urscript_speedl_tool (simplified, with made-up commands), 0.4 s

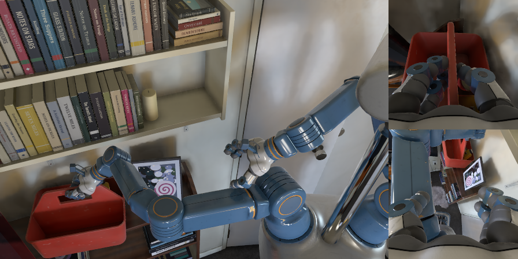R 119 714 589, -71 69 9, -1 -15 99, 78, tips 0 -51 116, 15 50 117, -15 50 117. L -425 959 683, -78 61 -15, -20 -1 98, 2, tips 0 12 115, 15 -15 116, -15 -10 120. Camera 1182, 0 69 72, 100 0 0

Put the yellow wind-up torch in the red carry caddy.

right: speedl(in_tool([0.000, 0.000, 0.000, 0.00, 0.00, 0.00]), a=5)
right: rq_move(80)
right: set_thumb([0.000, 0.000, 0.000])
right: set_index([0.000, 0.000, 0.000])
right: set_middle([0.000, 0.000, 0.000])
left: speedl(in_tool([-0.010, -0.032, 0.015, -0.10, 0.01, -0.14]), a=5)
left: rq_move(255)
left: set_thumb([0.000, 0.000, 0.000])
left: set_index([0.000, 0.000, 0.000])
left: set_middle([0.000, 0.006, -0.002])
